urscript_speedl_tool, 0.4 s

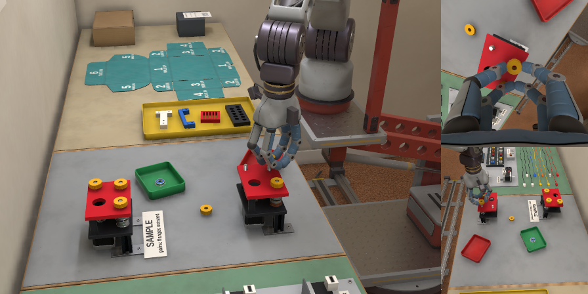R 112 567 940, 0 100 1, 82 -1 57, 19, tips 18 -18 147, 18 18 146, -18 6 143, -18 -6 143. Camera 1502, 0 50 87, 100 0 0

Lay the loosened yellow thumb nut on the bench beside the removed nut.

speedl(in_tool([0.003, -0.151, -0.024, 0.01, 0.00, 1.45]), a=5)
rq_move(246)
set_thumb([0.000, 0.000, 0.000])
set_index([0.000, 0.000, 0.000])
set_middle([0.000, 0.000, 0.000])
set_ring([0.000, 0.000, 0.000])
